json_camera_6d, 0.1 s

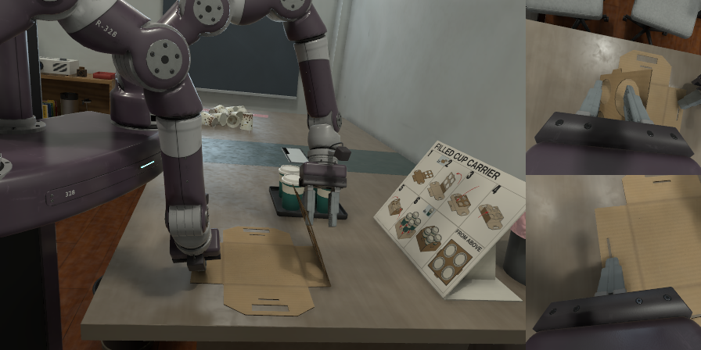R -135 193 893, -2 54 84, 100 -7 7, 0. L 125 98 879, -6 98 -17, -99 -8 -12, 40. Base. Camera 493, 10 -94 -31
{"right": {"position": [-0.135, 0.193, 0.893], "rotation": [-0.096, -0.840, 0.535, 0.995, -0.070, 0.070], "gripper": 0.000}, "left": {"position": [0.125, 0.098, 0.879], "rotation": [0.135, -0.164, -0.977, -0.989, -0.081, -0.123], "gripper": 0.040}, "base": [0.000, 0.000, 0.000]}

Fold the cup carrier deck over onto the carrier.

{"right": {"position": [-0.136, 0.199, 0.895], "rotation": [-0.095, -0.835, 0.542, 0.995, -0.067, 0.072], "gripper": 0.000}, "left": {"position": [0.102, 0.126, 0.886], "rotation": [0.187, -0.159, -0.969, -0.970, -0.186, -0.157], "gripper": 0.080}, "base": [0.000, 0.000, 0.000]}
